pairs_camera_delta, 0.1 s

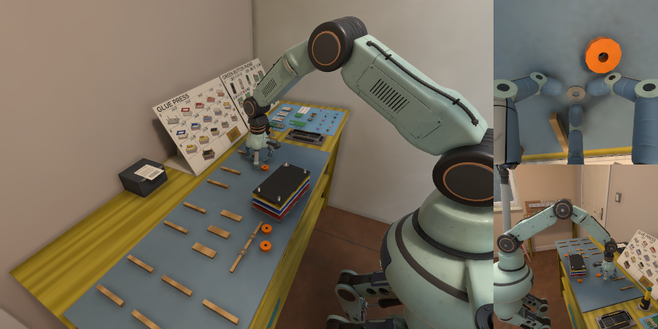R 48 -4 984, 5 81 58, -93 25 -27, 32, tips 0 -24 132, 21 12 133, -21 12 133. Base. Camera 575, -5 -82 -58

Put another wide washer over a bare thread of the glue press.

position x=+0 y=+0 z=+0 grip=+1 thumb thumb_x=+0 thumb_y=+1 thumb_z=+0 index index_x=+0 index_y=+1 index_z=+0 middle middle_x=+0 middle_y=+0 middle_z=+0
